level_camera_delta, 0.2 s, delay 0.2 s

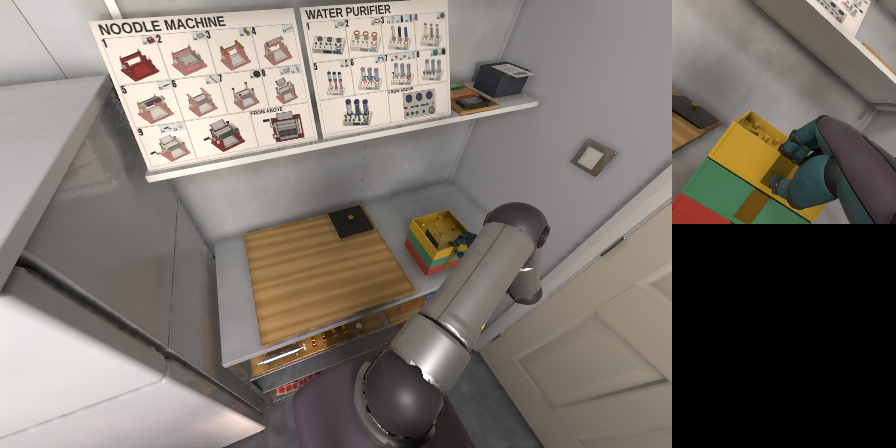R 419 733 553, -28 72 63, -29 -69 66, 8, tips 16 35 124, 22 58 123, 4 57 123, -12 58 121, -28 93 108. Base. Camera 1698, 0 74 67, 100 0 0

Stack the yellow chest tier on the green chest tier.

R500502501500500500492t501509494i499496497m500498496r501501499l500501500 B500500500
